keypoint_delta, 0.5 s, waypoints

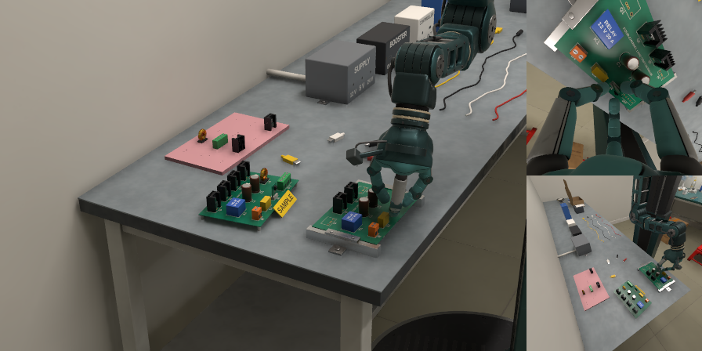R 197 714 1242, -7 97 23, 20 -21 96, 21, tips 0 -18 153, 17 10 153, -16 9 152. Base. Camera 763, -2 47 88, 100 4 0

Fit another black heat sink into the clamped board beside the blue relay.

R452453526470494452467509464t500497500i501501500m498501500 B500500500
